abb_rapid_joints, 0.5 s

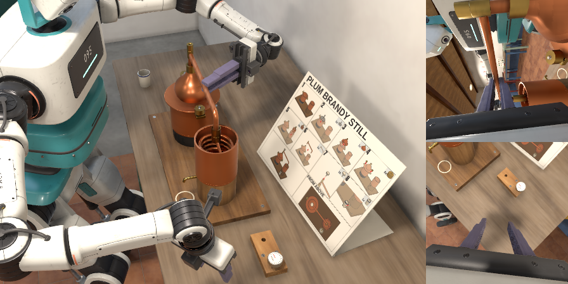R joints 73 66 -75 91 -85 77 -41, 504 -344 130, 13 27 -95, 90 -44 0, 58. L joints 86 37 -103 66 1 96 -13, 422 83 307, -58 -82 -1, -3 4 -100, 13. Torso joints 309. Base. Camera 601 -937 1053, -12 73 -67, 99 15 -1
T_ROB_R: MoveAbsJ [73.5,66.3,-74.7,91.1,-85.0,76.9,-41.2], vmax, fine, tool0;
T_ROB_R: g_MoveTo 57.6;
T_ROB_L: MoveAbsJ [85.9,37.2,-103.3,65.8,1.0,96.4,-13.0], vmax, fine, tool0;
T_ROB_L: g_MoveTo 12.9;
Set_torso [309.0];
Set_base [0.0,0.0,0.0];

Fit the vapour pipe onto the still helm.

T_ROB_L: MoveAbsJ [85.8,37.2,-103.3,65.7,0.9,96.4,-13.1], vmax, fine, tool0;
T_ROB_L: g_MoveTo 31.9;
